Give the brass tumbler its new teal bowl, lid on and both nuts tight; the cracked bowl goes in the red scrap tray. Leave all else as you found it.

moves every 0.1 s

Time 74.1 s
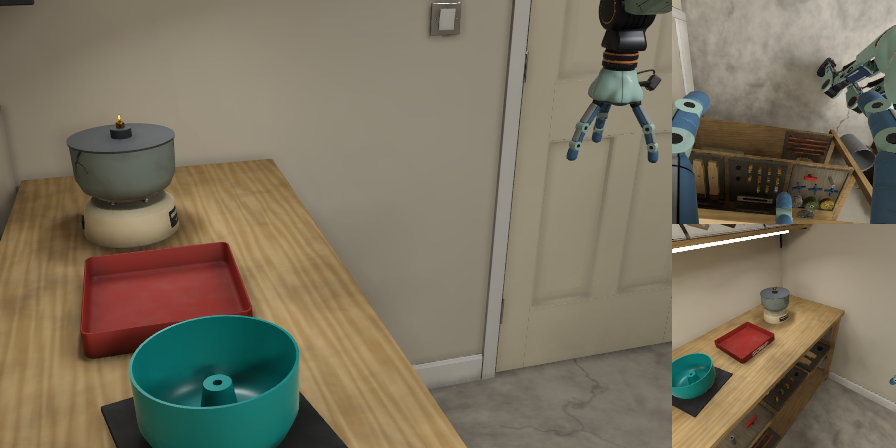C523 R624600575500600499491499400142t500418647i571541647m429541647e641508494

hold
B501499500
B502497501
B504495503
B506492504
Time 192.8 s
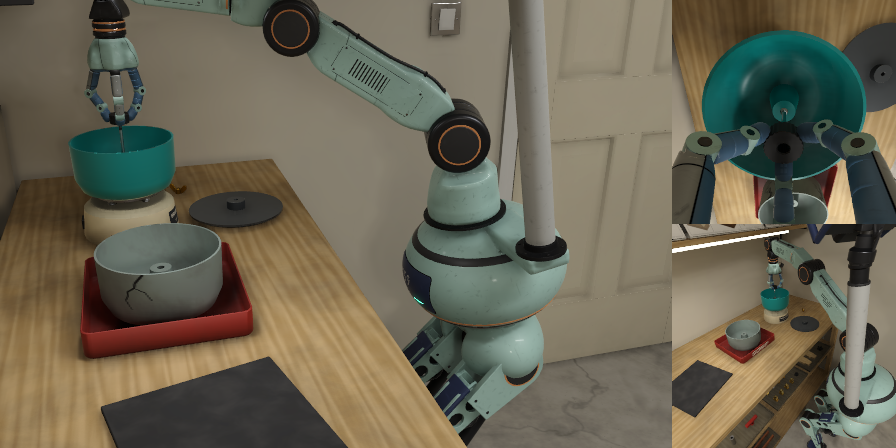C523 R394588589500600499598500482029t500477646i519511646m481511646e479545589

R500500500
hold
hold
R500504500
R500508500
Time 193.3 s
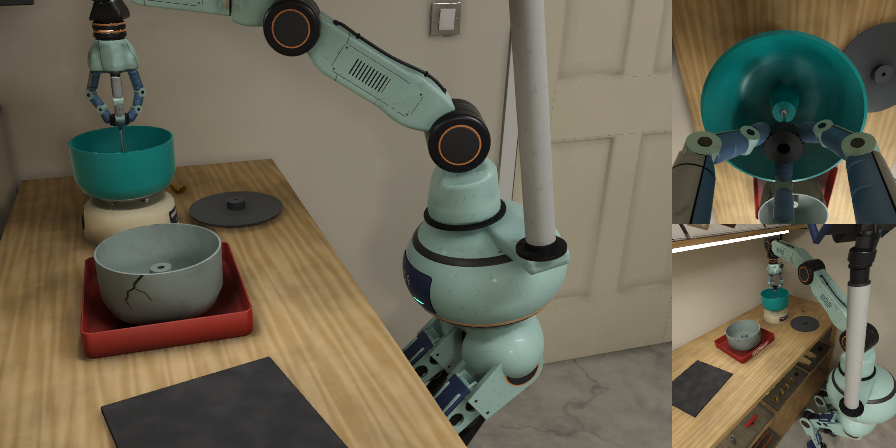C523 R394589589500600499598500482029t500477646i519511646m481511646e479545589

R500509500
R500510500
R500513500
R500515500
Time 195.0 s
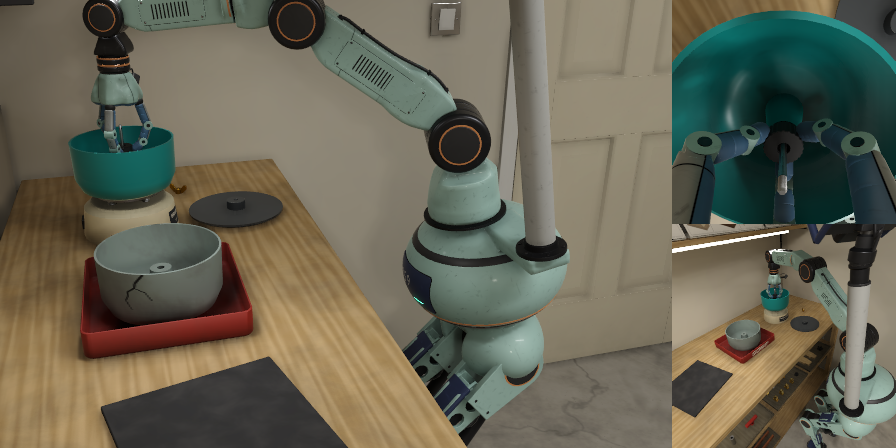C523 R394604589500600500581500442029t500477646i520510646m481511646e481542589

R501502500500558500500
R501502500499557500500
R501502500499557500500i475485485m525485485
R501502500500558500500
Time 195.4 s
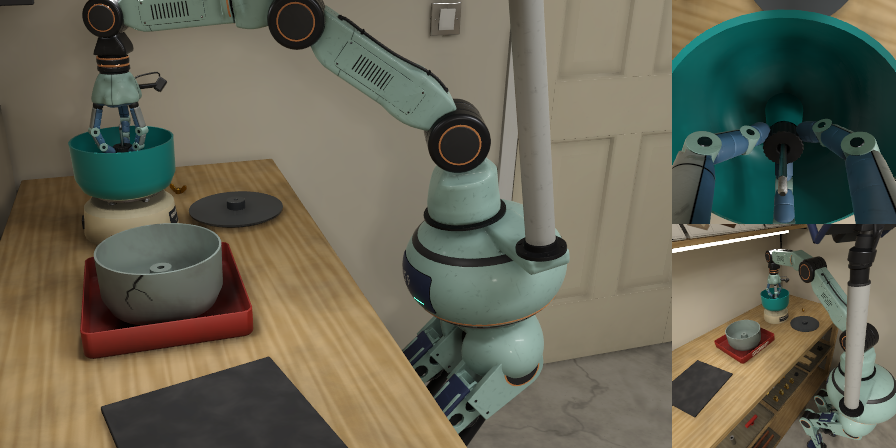C523 R394604589500600499499499400029t500477646i520510646m481511646e481542589

R501502500500558499500
R501502500499558499500
R501502500499558500500
R501502500500558500500
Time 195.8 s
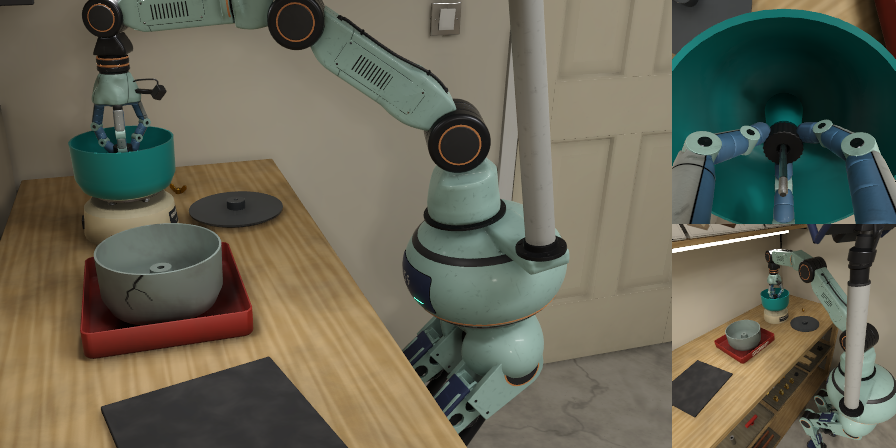C523 R394604589500600499424499435029t500477646i519511646m480511646e481542589

R501502499500557499500
R501502499499558500500
R501502499499558500500
R502502499499558500500
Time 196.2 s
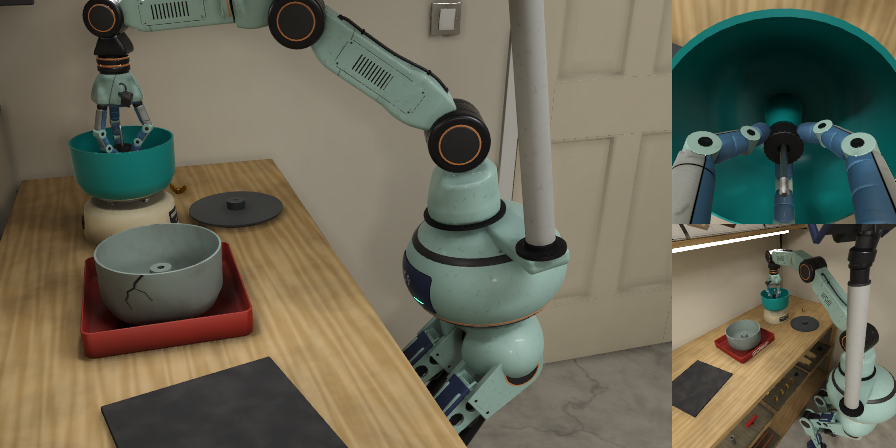C523 R394604589500600499401500514029t500477646i519511646m480511646e481542589

R501502499500558499500
R501502499500557499500
R501502499499558500500
R501502499499558500500
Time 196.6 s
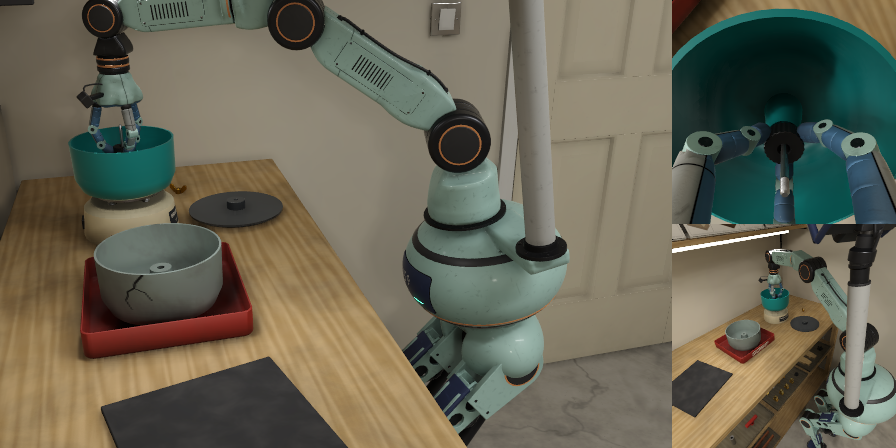C523 R394604589500600500437500578029t500478646i520511646m481512646e481542589

R501502499500557500500
R501502498500557500500
R501502498499558500500
R501502499499558500500
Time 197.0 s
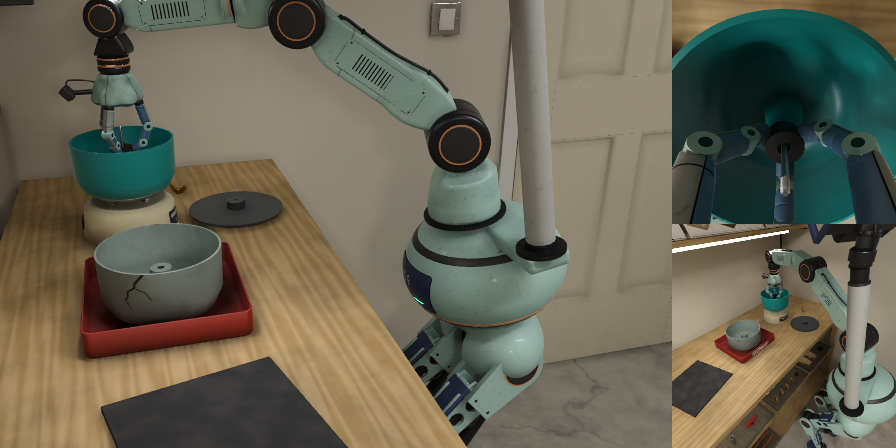C523 R394604589499600500527501596029t500478646i520511646m481512646e481541589

R501502499499558499500
R501502498500558499500t500515493i480488489m519488489
R501502499500558500500t500505498i493496497m506496497
R501502499500554500500t500499500i500501500m499501500
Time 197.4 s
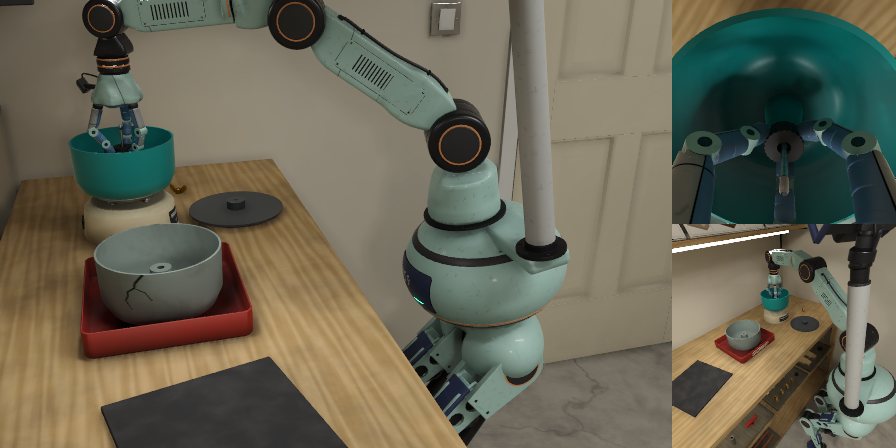C523 R394604589500600500590500543030t500476646i522510646m482512646e481541588

R500502499499534500500t500498500i502502500m497502500
Rt500497500i503503500m495503500
hold
Rt500498500
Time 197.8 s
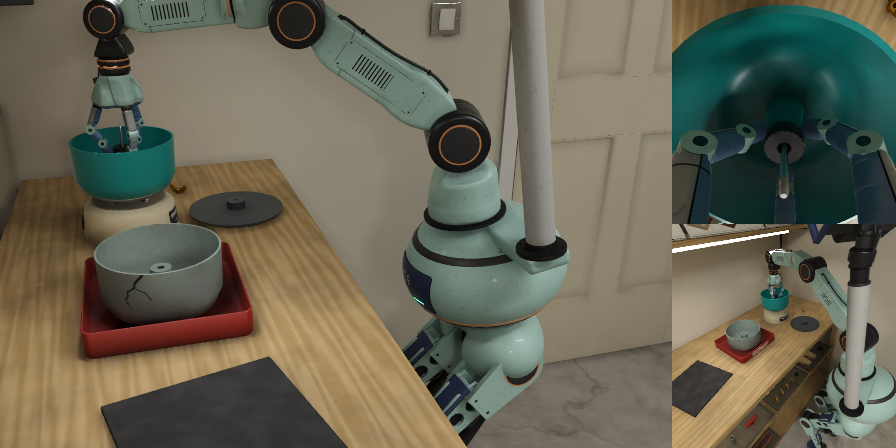C523 R394605589500600499599500514038t500473646i525513646m478514646e481541588

R500500500500496500500i501502500m497501501
R500499500501476500500t500499500
R500499500501454500500t500499500
R500500500500443500500t500498500m498500500
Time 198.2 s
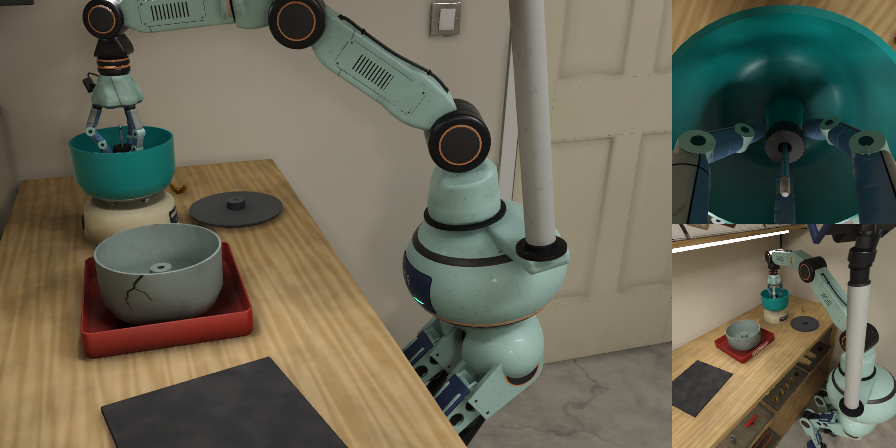C523 R394605589500600500588500547042t500471646i525514647m475515647e481541588

R500500500500440500500
R500500500500441500500
R500500500500441500500
R500500501500441500500
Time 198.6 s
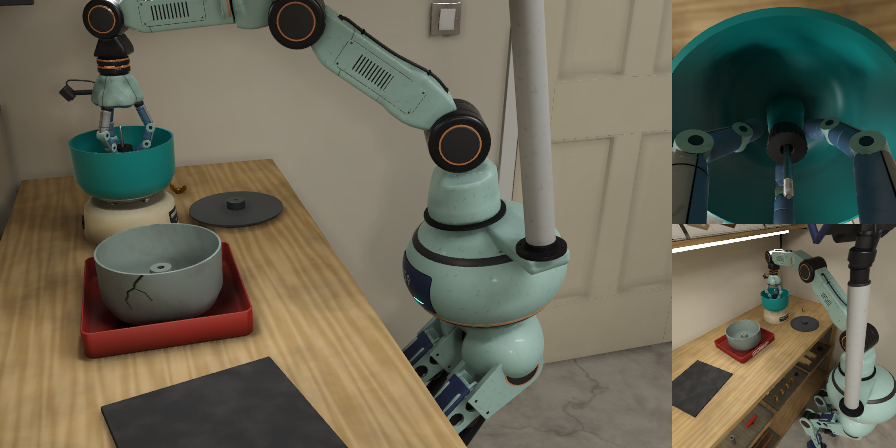C523 R394605589500600499519501598044t500470646i526515647m474515647e481542588

R500499500500440500500
R500499500500441500500
R500500500501441500500
R500500500501441500500
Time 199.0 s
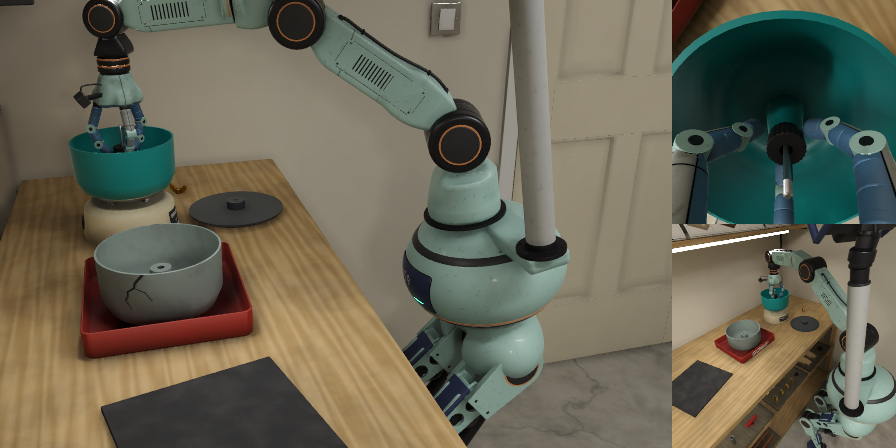C523 R394604589500600500436500577044t500470646i526515647m474515647e481542588

R500500500500440500500
R500500500500441500500
R500500500500441500500
R500500500500442500500
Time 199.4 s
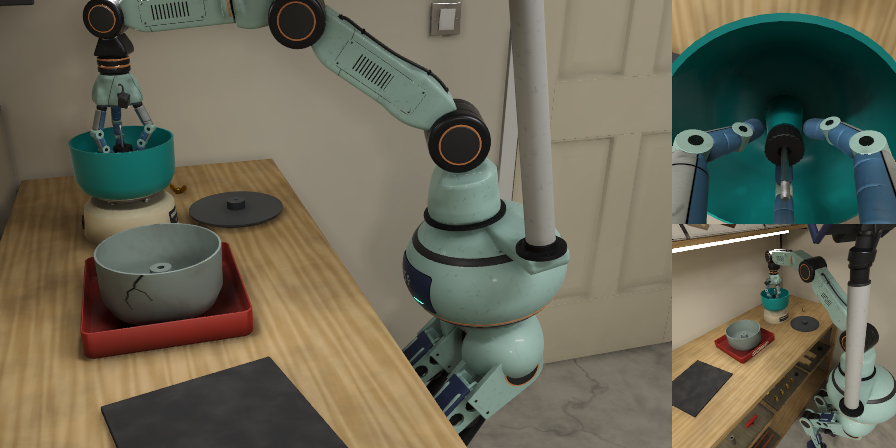C523 R394604589500600499400500499044t500470646i526515647m474515647e481541588

R500500500500440500500
R500500500501440500500
R500500500501441500500
R500499500500441500500
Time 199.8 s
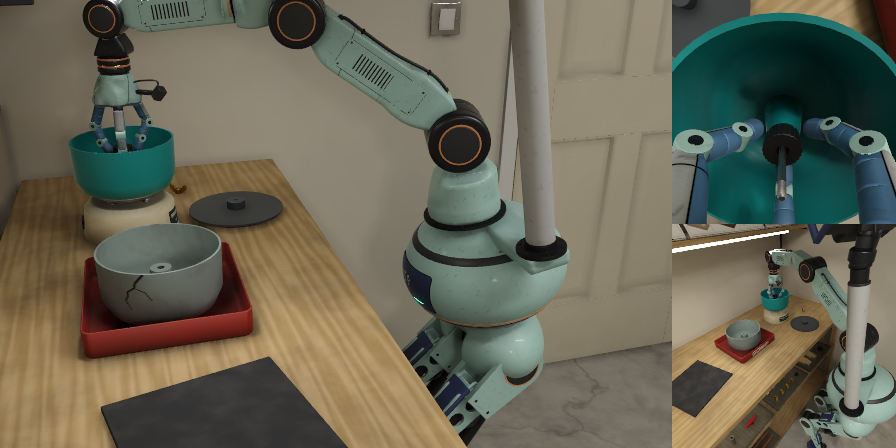C523 R394604589500600500438500421044t500470646i526515647m474515647e481541588

R500499500500441500500t500504500i496498500m504498500
R500500500500441500500
R500500500501444500500i496498500m504498500
R500500500501465500500t500504500i496497500m504497500
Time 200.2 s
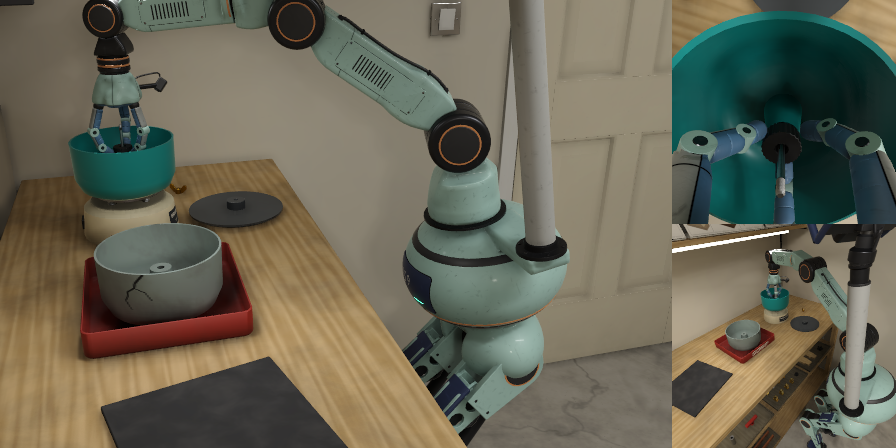C523 R394604589500600499521499402037t500473646i522513647m477513647e481542589

R500500499500488500500t500499500i496497500m504497500
Rt500499500i496498500m504497500
R500500500500504500500i498499500m500501500
R500500500500525500500t500506498i494497497m506497497
